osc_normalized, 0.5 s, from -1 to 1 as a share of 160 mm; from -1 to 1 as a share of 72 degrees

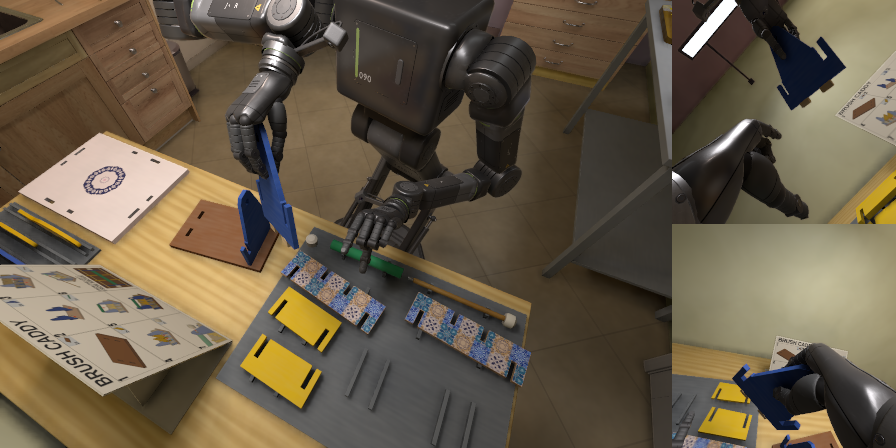R 446 60 362, 30 36 -88, 95 -7 30, 2, tips 17 39 124, 21 58 125, 6 54 125, -12 50 121, -28 52 110. L 401 209 181, 92 28 -27, -32 15 -94, 70, tips 15 11 123, 15 -105 124, 6 -44 74, -10 -40 66, -22 -39 59. Base. Camera 637 382 720, -42 -39 -82, -67 74 -1

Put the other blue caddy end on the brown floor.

[0.335, -0.119, 0.427, 0.068, -0.155, -0.081, 1.00, -0.007, 0.000, 0.006, 0.000, 0.000, 0.000, 0.000, 0.000, 0.000, 0.000, 0.000, 0.000, 0.000, 0.000, 0.000, 0.112, 0.659, -0.081, -0.064, 0.164, 0.216, -0.47, 0.000, 0.000, 0.000, 0.000, 0.000, 0.000, 0.000, 0.000, 0.000, 0.000, 0.000, 0.000, 0.000, 0.000, 0.000, 0.000, 0.000, 0.000]
